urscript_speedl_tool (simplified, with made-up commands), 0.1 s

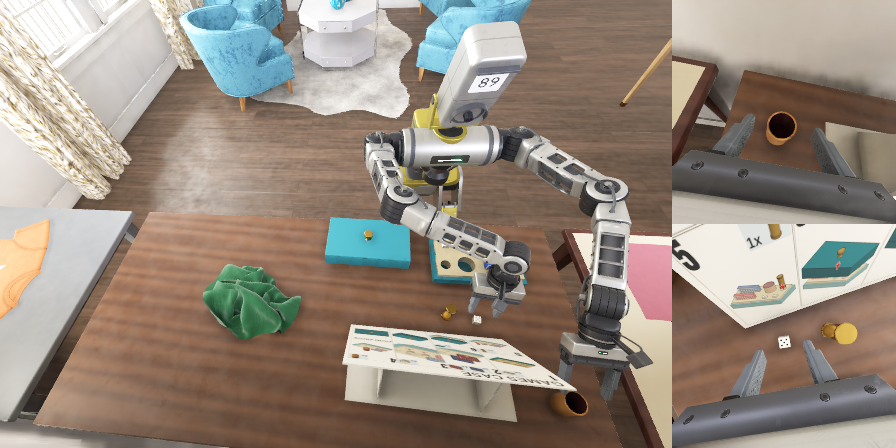R 357 821 272, -6 97 -25, -98 0 22, 52. L 510 787 77, -10 70 -70, -99 0 14, 78. Base. Camera 1674, -5 82 57, 100 6 0

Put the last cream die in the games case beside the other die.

right: speedl(in_tool([0.001, -0.002, 0.042, -0.03, 0.00, 0.13]), a=5)
right: rq_move(134)
left: speedl(in_tool([0.000, 0.000, 0.000, 0.00, 0.00, 0.00]), a=5)
left: rq_move(73)
set_base([0.000, 0.000, 0.00])
